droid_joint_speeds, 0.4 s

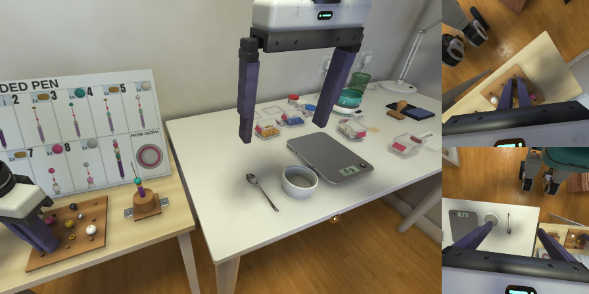R joints 144 44 -114 102 -51 98 -127, 384 -215 1022, 0 0 -100, 0 100 0, 128. L joints 114 46 -122 102 104 -73 23, 463 246 781, 0 0 -100, 45 89 0, 12. Torso joints 214. Base. Camera 152 -28 1196, 75 -25 -61, -32 -95 0

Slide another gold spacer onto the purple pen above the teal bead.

[0.00, 0.00, 0.00, 0.00, 0.00, 0.00, 0.00, 0.00, 0.02, 0.01, 0.02, 0.00, 0.02, -0.03, 0.00, 0.94, 0.000, 0.000, 0.000, 0.000]
